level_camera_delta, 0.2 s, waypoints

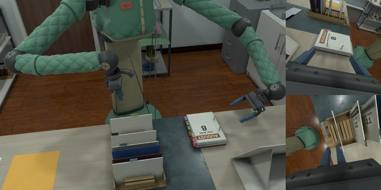R -130 741 942, 15 99 8, 6 7 -100, 18. L 454 885 964, -84 54 -10, -12 0 99, 110. Base. Camera 1012, -2 62 79, 100 3 0

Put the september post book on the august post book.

R469515475493493506500 L500500500 B500500500
